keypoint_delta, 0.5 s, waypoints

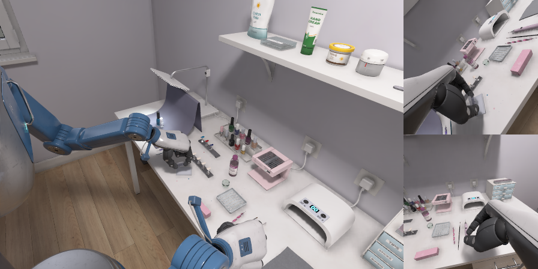R 108 618 392, -10 79 61, 99 0 16, 0, tips 21 54 177, 23 78 178, 9 62 106, -14 57 94, -30 56 85. L -69 710 759, 9 98 18, -96 13 -26, 11, tips 22 -43 176, 22 -88 177, 9 -64 89, -14 -61 79, -31 -59 72. Camera 779, 2 59 81, 100 -3 0

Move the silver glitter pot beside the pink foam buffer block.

R500500500t500500500i500500500r500500500l500500501 L540518358519460601499464582t501488497i502512497m500501500r500500500l501500500
